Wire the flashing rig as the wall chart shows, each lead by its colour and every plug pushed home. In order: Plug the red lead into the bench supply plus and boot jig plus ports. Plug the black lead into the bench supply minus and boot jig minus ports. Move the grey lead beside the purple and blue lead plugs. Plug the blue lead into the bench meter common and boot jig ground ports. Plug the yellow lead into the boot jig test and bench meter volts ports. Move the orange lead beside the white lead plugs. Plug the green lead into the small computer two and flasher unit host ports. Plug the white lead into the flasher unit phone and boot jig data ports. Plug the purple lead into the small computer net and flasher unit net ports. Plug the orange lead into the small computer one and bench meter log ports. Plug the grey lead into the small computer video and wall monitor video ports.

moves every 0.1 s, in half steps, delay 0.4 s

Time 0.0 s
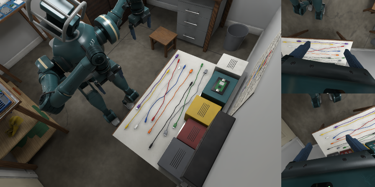C560 R437664363500600500572501569110e378642332 L475660447499600500571500570110e469624519

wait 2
L501502503500496500500
L504504506499492502500
L508506511496488503500
L512508512496482503500e499516515
L513512515496478503500e496516518
L514516518497474505500e497522521
L515520519496470509500e500532522
L515524519496466509500e503538521
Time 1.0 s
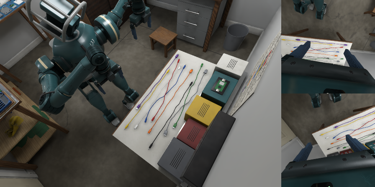C560 R437664363500600500572500569110e378642332 L477661448498600499566502575110e469627520

L515528519495464511500e505544522
L514534518497462512500e506548521
L512538512498462514500e509552518
L508542506498462517500e511554514
L506544501498462517500e515556505
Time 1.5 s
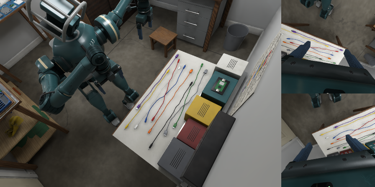C560 R437664363500600500572500569110e378642332 L480667453492600494543509590110e469634526

L502548496501462516500e518560500
L497548488505464518500e524560492
L493550479507466519500e530560484
L489550472509470518500e530558475
L485546466510472516500e534554467
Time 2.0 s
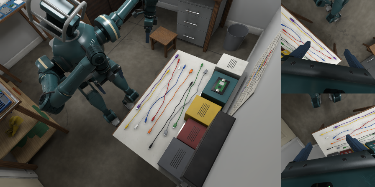C560 R437664363500600500572500569110e378642332 L483678455481597487507515599110e472648530

Re500502500 L481544462514474513500e535546459
L478540458517476511500e539534452
L474538452519478507500e540528440
L473534451521480502500e539520437
L472530457523482498500e536508435
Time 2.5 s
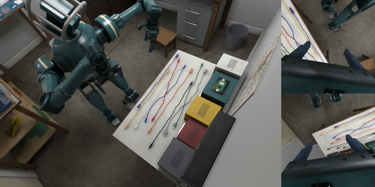C560 R437664363500600500572501569110e378642332 L480691448470594487476505597110e479664525

L473526460523484493500e532496438
L475522464524484487500e530486434
L480518468524484483500e527482435
Re502502501 L484516474524482478500e522474437
Re500500500 L487514480521482475500e515466441
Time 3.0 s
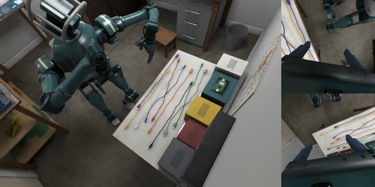C560 R437664363500600500572501569110e378642332 L473700436469595501459486590110e489671509

L493510483520484472500e513462442
L499508488518484471500e508460446
L503506493515484469500e504458455
L506504496512484470500e499456460
L510502498511486472500e496454462
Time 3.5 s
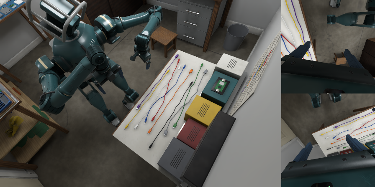C560 R437664363500600500572501569110e378642332 L468705429486597519442477578110e496665492

L513498500509486471500e495456469
L514498502509486473500e493462472
L514496502507488477500e493468477
L513496502503490479500e492470480
L510496503502492481500e494474486
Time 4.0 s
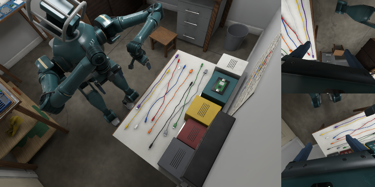C560 R437664363500600500572501569110e378642332 L470706428509594532426485566110e497653479

L507496503502494486500e494482488
L506496501502498492500e495488491
L504498500502498496500
L502500501
L499500502500500500500
